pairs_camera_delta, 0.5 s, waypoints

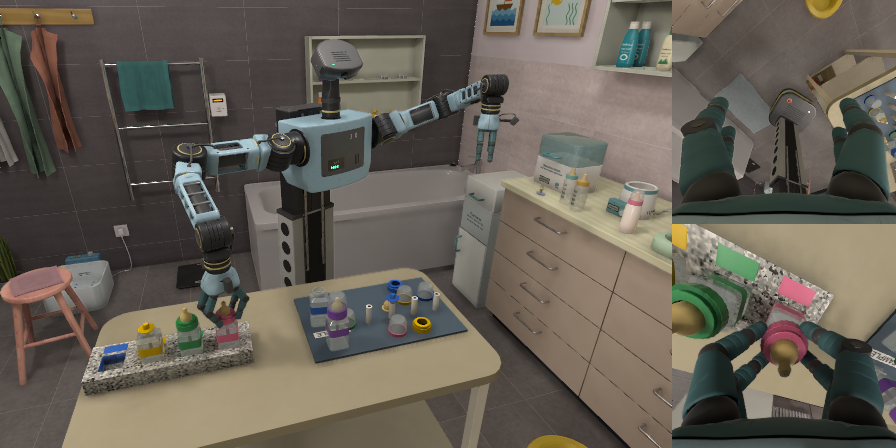R -272 223 1032, 0 91 42, 76 -28 58, 32, tips 19 -24 131, 19 24 130, -19 25 131, -19 -23 130. L 505 -243 1434, 0 91 42, -30 40 -86, 112, tips 19 66 131, 19 -66 131, -19 -66 131, -19 66 131. Base. Camera 757, 0 -91 -42

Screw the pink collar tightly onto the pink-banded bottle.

R: position x=+0 y=-6 z=-3 rotation rx=+0.0 ry=+1.6 rz=+0.8 grip=+10 thumb thumb_x=+0 thumb_y=-6 thumb_z=+0 index index_x=+0 index_y=+6 index_z=+0 middle middle_x=+0 middle_y=+6 middle_z=+0 ring ring_x=+0 ring_y=-7 ring_z=+0 | L: position x=+0 y=+0 z=+0 | base forward=+0 left=+0 turn_left=+0.0
